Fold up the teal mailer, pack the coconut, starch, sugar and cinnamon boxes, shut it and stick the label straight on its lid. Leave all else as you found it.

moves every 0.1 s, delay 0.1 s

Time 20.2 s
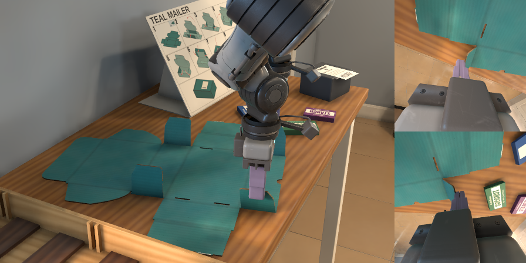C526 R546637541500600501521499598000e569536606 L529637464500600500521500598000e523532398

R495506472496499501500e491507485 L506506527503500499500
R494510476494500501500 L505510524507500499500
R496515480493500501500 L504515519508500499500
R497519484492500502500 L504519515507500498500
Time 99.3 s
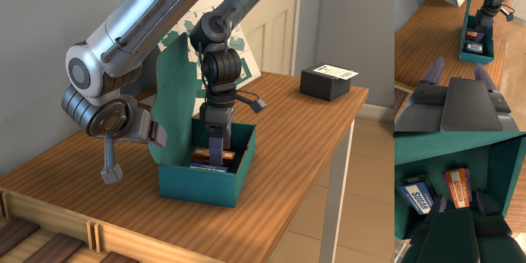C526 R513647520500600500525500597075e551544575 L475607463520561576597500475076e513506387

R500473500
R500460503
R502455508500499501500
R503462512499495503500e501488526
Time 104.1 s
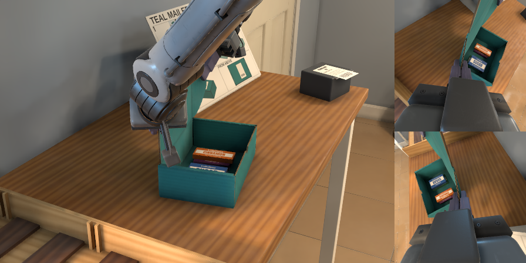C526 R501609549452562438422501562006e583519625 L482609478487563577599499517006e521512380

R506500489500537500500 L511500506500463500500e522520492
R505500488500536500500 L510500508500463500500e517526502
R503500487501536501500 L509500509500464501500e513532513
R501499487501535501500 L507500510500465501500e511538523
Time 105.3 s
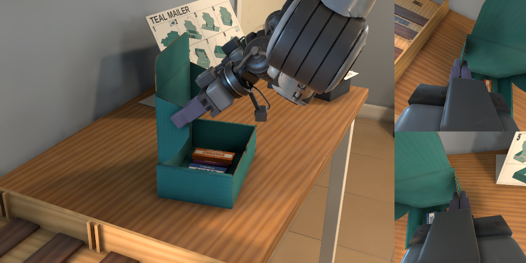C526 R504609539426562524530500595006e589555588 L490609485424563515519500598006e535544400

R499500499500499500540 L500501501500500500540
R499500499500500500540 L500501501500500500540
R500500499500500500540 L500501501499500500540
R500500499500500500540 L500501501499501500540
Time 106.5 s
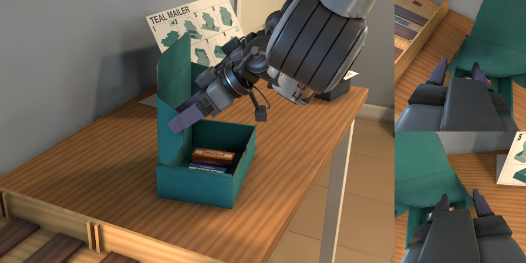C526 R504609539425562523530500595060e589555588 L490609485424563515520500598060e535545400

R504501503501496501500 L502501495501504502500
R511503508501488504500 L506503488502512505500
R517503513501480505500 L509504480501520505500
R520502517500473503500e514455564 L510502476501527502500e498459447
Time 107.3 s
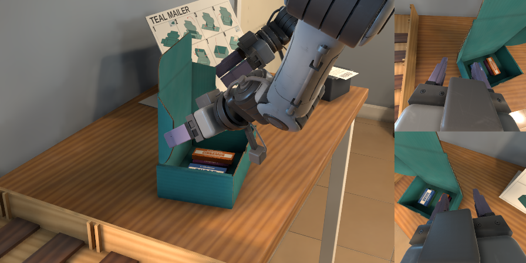C526 R514610551425558469462500592060e596523625 L492610470449558564578500562060e534517371

R489501524499458499500 L478500485500542499500e479471500
R481501519499458499500 L474500493500542499500e468483518
R473499513499459500500 L471500502500540499500e459491535
R468499507499462500500 L468499510500537499500e454497551
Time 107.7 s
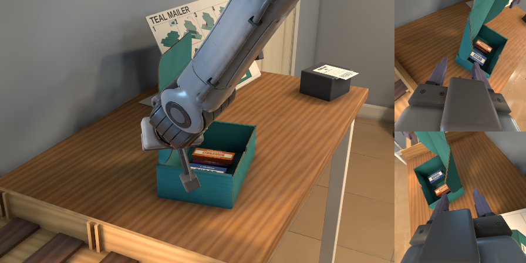C526 R507610559457557430415500553060e585514628 L482611466496558582600499505060e522509377

R470498497500471499500 L475498518500529500500e459500553
R477497485500483500500 L487498524500518500500
R490500477500492500500 L503500524500508500500
R500501476 L512501521
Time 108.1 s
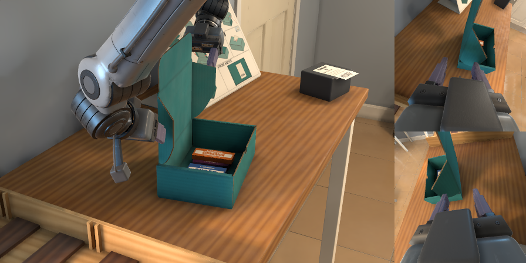C526 R497610555479557421404501526060e569515623 L476610474520557579597499476060e511509392

R503500477 L514501518
R503500479 L513500518
R501499479 L511499518500500500500
R499499480 L509499518
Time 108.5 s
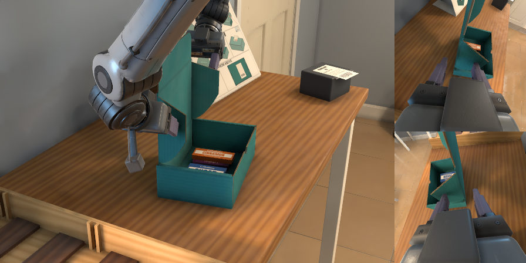C526 R498610546480557421403501525060e567517620 L482610482521557579597499475060e510510394

R497500481 L507500518
R495500481 L504500518
R495500486 L502500514
L500500507
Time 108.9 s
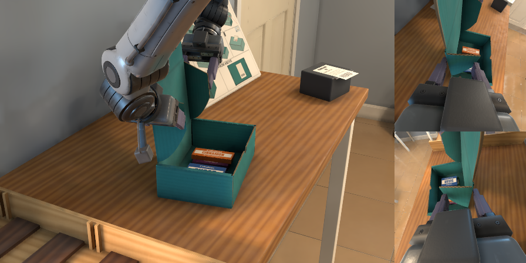C526 R497610537480557420403501525060e565519618 L484610489521557579597499475060e509511397

R499500499 L500500502
hold
hold
R500500499500499500460 L500500500500500500460
R499500499500499500460 L500500501500501500460
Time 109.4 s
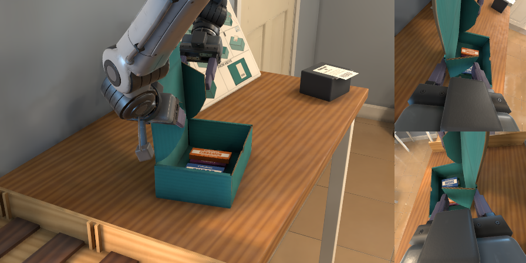C526 R497610537480557421403501525060e565520617 L484610490521557579597499475060e509512398

R498500499500499500460 L498500501500502500460
R498500500500498500500 L497500501500502500500
R497500500500497500460 L497500501500502500460
R497500500500498500466 L497500502500502500460
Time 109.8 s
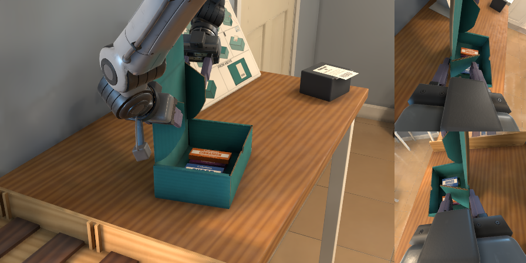C526 R496610537482557420403501522028e563519616 L484610491523557578596498472036e508512400

R497500500500498500500 L497500501500502500471
R497500501500498500500 L498500500500502500500
R498500501 L498500500
hold
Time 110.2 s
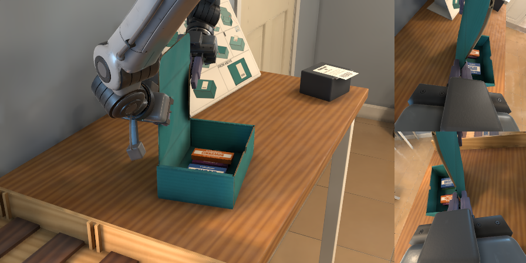C526 R495610537485557420402501519005e561519615 L483610491526557578595498469007e507512402

hold
L500500499
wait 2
R505500500501500505500 L504500498501500506500
R510501498503500511500 L509501497503500511500
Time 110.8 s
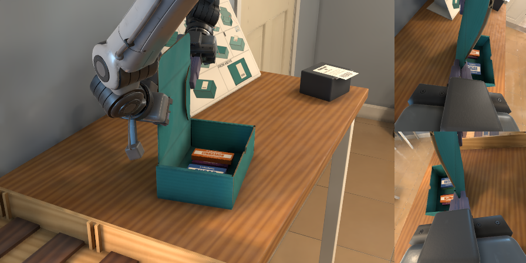C526 R495610537485557420402501519004e561519615 L482610491526557578595498469007e507512402

R514502497504500513500e516498510 L513502496504500514500
R514503497504500514500e516499509 L513503495504500515500
R514504497504499515500 L513504495505499515500
R515505496504499516500 L514506495505499516500e510504485
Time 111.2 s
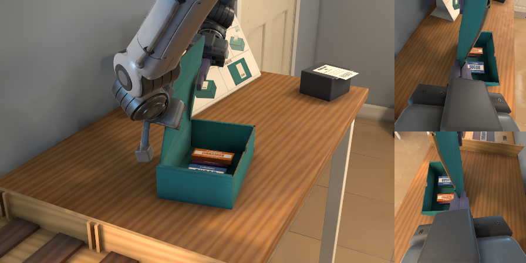C526 R499610536473558423404481519004e568519619 L487611490515557580593518469007e511511394

R515506497505500516500 L514507495505500517500
R514507497505500516500 L513508495505500517500
R514508497505500516500 L513509495505500517500
R513509497505500516500 L512511495505500517500
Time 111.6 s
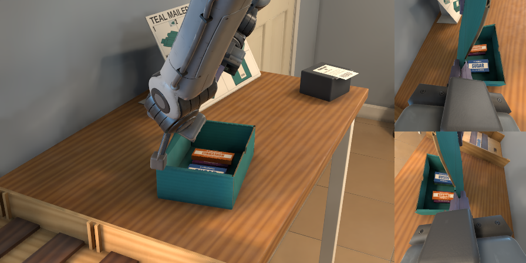C526 R506613534458554427413453516004e577522621 L493613488499552585584547472007e517515388

R512509497505500516500 L511511496505499516500
R511510497504500516500 L510512496504499516500
R510510498504500515500 L509512496504500516500
R509510498504500514500 L507512497504500515500
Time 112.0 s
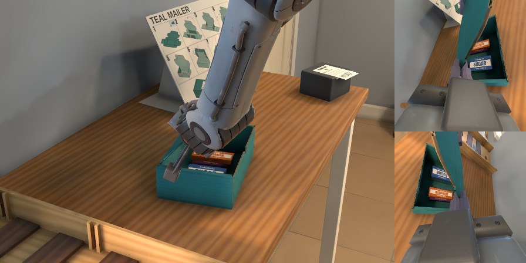C526 R511617533444546431428431512004e582528619 L498617487487544589570568476007e522522387

R507509498504500513500 L506512497504500514500
R506508498503500511500 L505511497503500512500
R504505499502500506500 L503507498501500507500
hold
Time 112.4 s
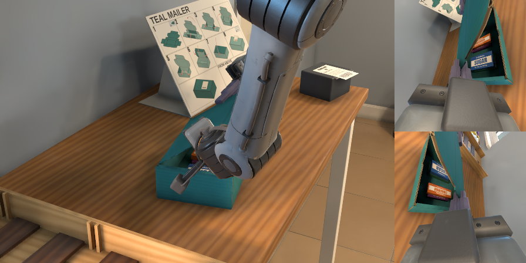C526 R513620532437538433442419508004e585533616 L501621486480536591556580480007e526528388

hold
L500502499500499500512
hold
hold
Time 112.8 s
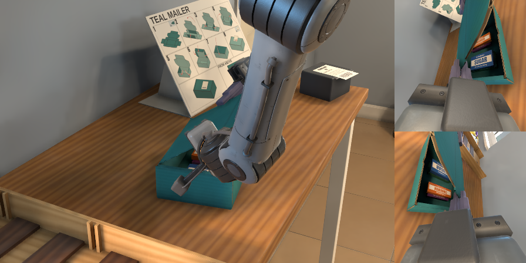C526 R514620532436538433443418508004e585533616 L501621486479536591555582481007e526529388

hold
L500501500
hold
L500499499
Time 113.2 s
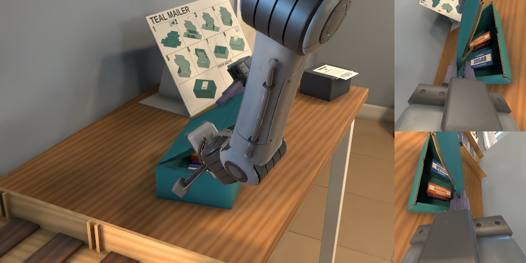C526 R514620532436538433443418508004e585533616 L501622485478536591555581481019e527529388

L500496486501500501500e501495493
L501491472502500502500
L504483469501498500500e511483472
L507475477498497496500e511475468
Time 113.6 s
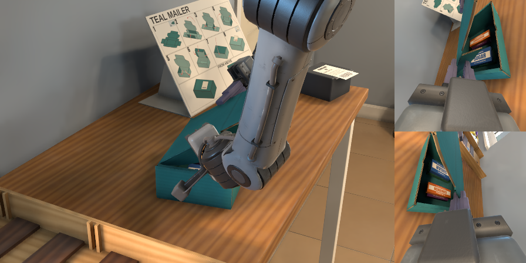C526 R514620532436538433443418508004e585533616 L501619478478535591554582482019e529525381

L509467493494496492500e504467471
L511462509491495490500e499465477
R500501500 L515464519489495489500e497471485
Re495498500 L516470523489495488500e494479494
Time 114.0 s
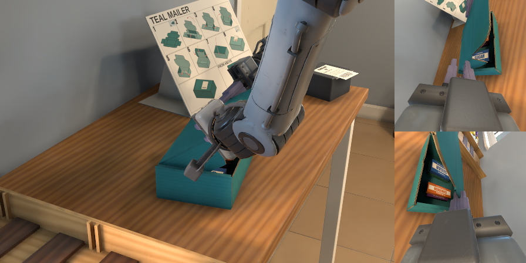C526 R514620532436538433443418508004e585533616 L506604477476546585565573478019e530511370

L517479529489494488500e487490506
L518487535489494488500e480499518
L519494539489495488500e474506530
L518498542489495488500e469509541
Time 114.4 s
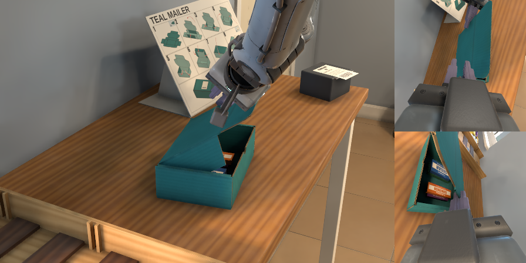C526 R514620532436538433443418508004e584533616 L514596490479564574579556474019e522509377

L520501543489494488500e468511549
L520503542489494489500e470510555
L520506539492496492500e478513553
L519509536496498496500e488516545
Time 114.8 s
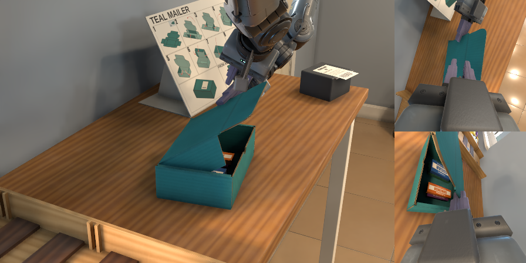C526 R514620532436538433443418508004e584533616 L522596509486578561589538473019e509514400

L519512530498499498500e495517536
L516511524
L509507513
hold
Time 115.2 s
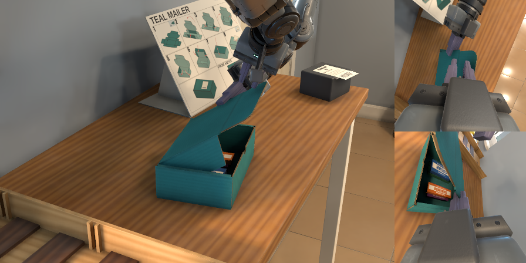C526 R514620532436538433443418508004e584533616 L529601521487580559590534473019e508520411

L500500500
hold
hold
R500501500501500501500 L504504501
R500502500 L508509501500499500500
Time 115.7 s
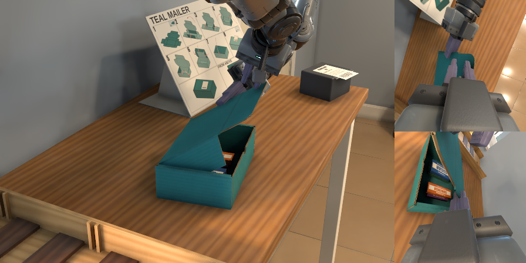C526 R514620532436538433443418508004e584533616 L530601522487580559590535474019e509521412

L512514499
L513519497
L512524497
L509528497e507512505
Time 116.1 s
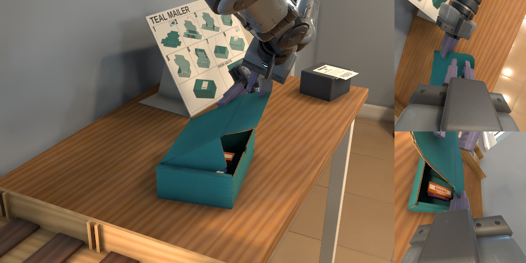C526 R514621532436537433444417507004e584534615 L533608521485579559590535475018e512526413

L508528498e506511506
L506526498e506510506
L501524498
R497496500499501499500 L495525499
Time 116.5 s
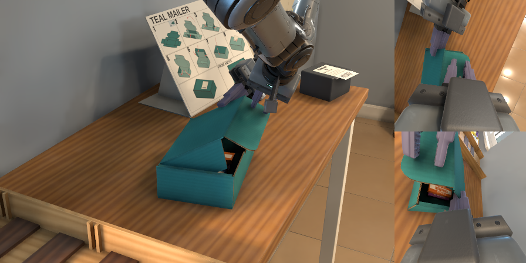C526 R514622532436538433445417506005e584534615 L535618521485579560590536475020e514530416

R497496500 L491524500
R500497499499500499500 L487519502
R501499499499500501500 L487514503
R502500499500500502500 L489510502
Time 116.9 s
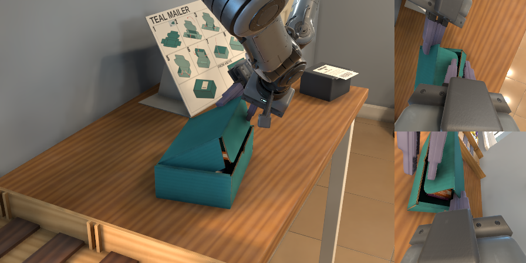C526 R513621532435537433445417507004e584534615 L532626522486579559590535474018e515532418

R504502498501500503500 L493508501
R505503497501499505500 L496509500
R506505497501499506500 L499510499
R506506497502499507500 L500509499
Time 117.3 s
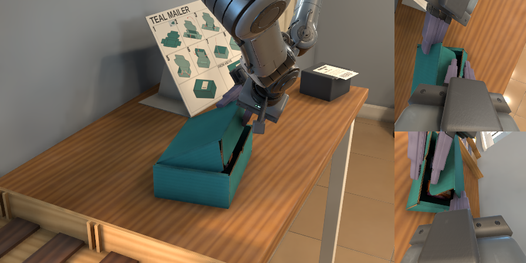C526 R514622532433534435450413506004e585536614 L531628522487580559590534474018e516533419

R506506497502499508500 L502507498
R505506498502498507500 L505502496e500500500
R504505499501499504500 L507487486e495491486
L504470476e492483471
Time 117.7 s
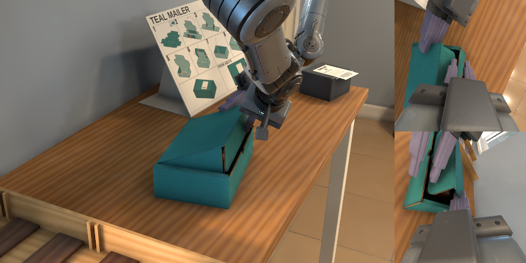C526 R515624532429528435460408503004e586540610 L533631521487580559590534474018e517534419

R503503499501499500500 L496459473e489474466
L486457480e488470470
L472474489e490475481
L464495494e493484492
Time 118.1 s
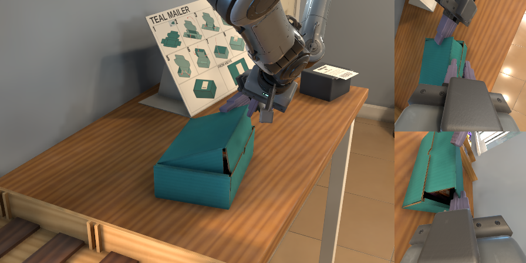C526 R515625531429527435462408503004e587541609 L530614511486580559590535474019e512522405

L460504497e494488498
L462506496e495491499
L477508493e499496497
L494510490
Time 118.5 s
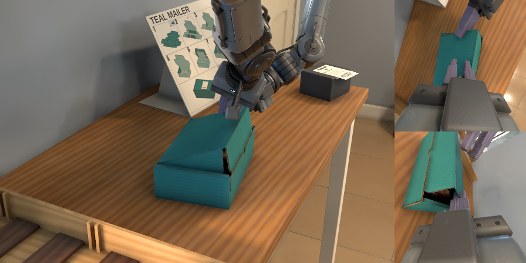C526 R515625531429527435462408503004e587541609 L513615509486580559590535474019e510518404

L502507493
hold
hold
R501502500501500499515
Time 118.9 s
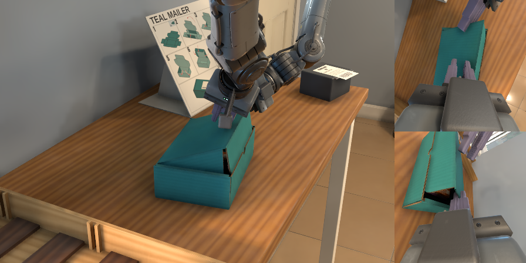C526 R516625531429527435462408503004e586541609 L513618507486580559590535474019e511519403

hold
hold
hold
R500500500500500500500
hold
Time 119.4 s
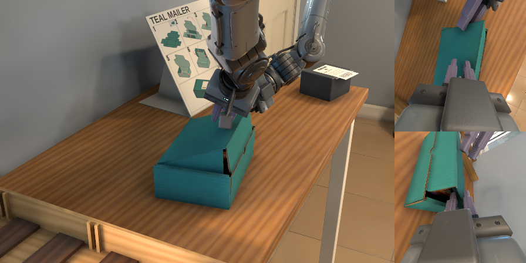C526 R516625531429528435461408502019e586541609 L513618507486580559590534474019e511519403

R501499502
R510498513500501502500
R520497525500502503500 L500501500
R531498530500505502500
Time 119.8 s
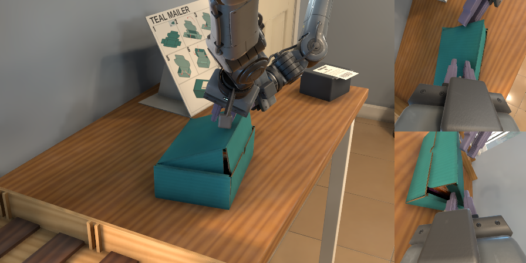C526 R519625535428527436463407503019e588540610 L513617506486580559590535474019e511519403

R537497530501509501500
R543498528502512499500
R546499528502514497500 L501502500
R548499526502515496500e529493506 L502508500
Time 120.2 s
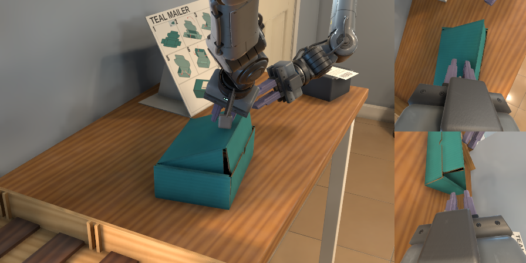C526 R538624550419529450463407507019e604536616 L513618506486580559590535474018e511519403

R549498526503515496500e527494503 L504515500500501500500
R548498527503515496500e527495500 L505518499
R548499527502515496500e529496498 L505518499
R548499526502515497500e535496495 L505517499
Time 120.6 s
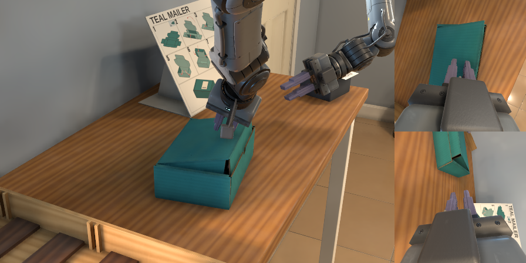C526 R557623560412536468459409511019e613533617 L515624506487580559590534474019e512522404

R549498526503515497500e541494493 L504515499
R550499527503515496500e543491491 L504512499
R549499527503515496500e542490488 L503510499
R549499527503515496500e541489486 L501507500
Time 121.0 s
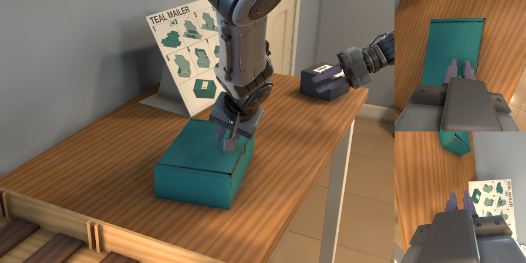C526 R581622574410543492457412517019e634529613 L516630506487580559590535474018e514526406

R550498526503515496500e541488484 L500505500
R551498526503515496500e540487481
R551498527503515496500e539486479
R551499527503515496500e538485476
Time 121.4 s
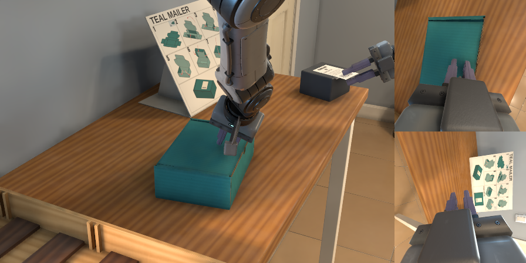C526 R604621586413548515456413523019e652523606 L516631506487580559590534473018e514527407

R550499527503515496500e535485474
R548500528503516496500e531486473
R542503531503517496500e522493477
R527510534503518495500e510500486
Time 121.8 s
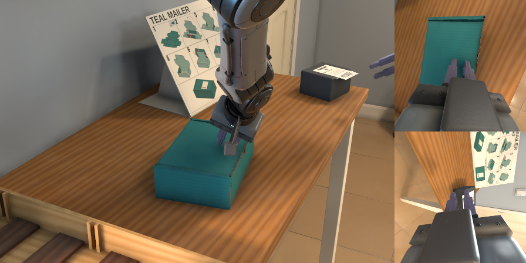C526 R623621597421551534457415529019e663518597 L516631506487580559590534473018e514527407

R510516536504518495500 L500501500
R494519533503515496500
R486518526502512497500
R488510515501507498500
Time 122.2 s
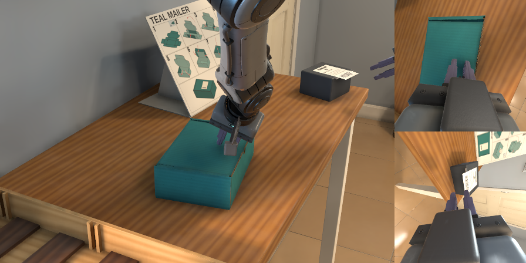C526 R626628612435554554460416535019e665520593 L516631506487580559590534473019e514527407

R496504504
hold
hold
R500500499500500500521
hold
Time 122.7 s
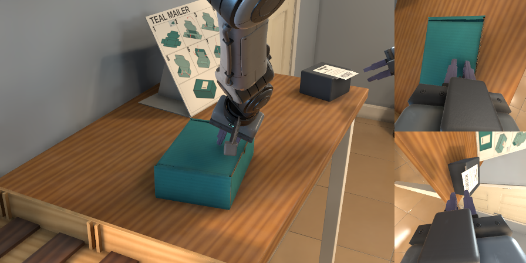C526 R624630614438554557460416537019e664522593 L516631506487580559590534473018e514527407

hold
hold
hold
hold
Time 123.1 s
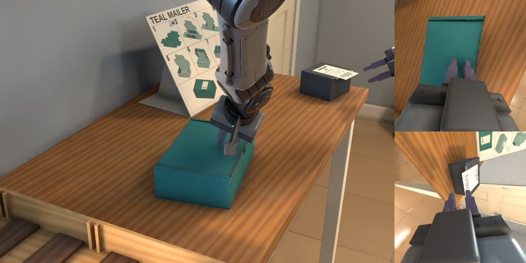C526 R624630614438554557460416537039e664522593 L516631506487580559590534473018e514527407

R498500502 L500499500
R492503508500501500500 L500491500
R485506514500502500500 L500481500
R482505517500502500500 L498477500
